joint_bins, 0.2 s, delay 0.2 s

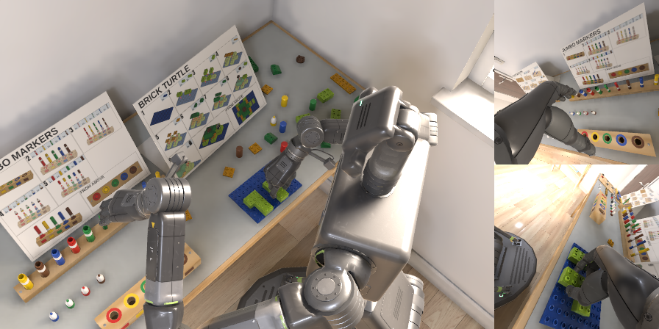R joints -34 35 1 130 54 -63 -45, 205 -214 33, 1 0 -100, 50 87 1, 14, tips 16 28 124, 17 68 125, 7 45 62, -10 43 56, -22 41 51. L joints 66 33 -48 116 45 -107 57, 469 136 336, 0 0 -100, -100 0 0, 96, tips 15 12 123, 21 -106 124, 4 -106 125, -13 -107 122, -28 -104 102. Torso joints 370. Base. Camera 92 596 1455, 14 -51 -85, -95 -32 4

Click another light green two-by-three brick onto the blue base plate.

127 127 129 128 126 129 130 1 128 128 128 128 128 128 128 128 128 128 128 128 128 128 128 128 128 128 128 128 128 128 255 128 128 128 128 128 128 128 128 128 128 128 128 128 128 128 128 128 128 128
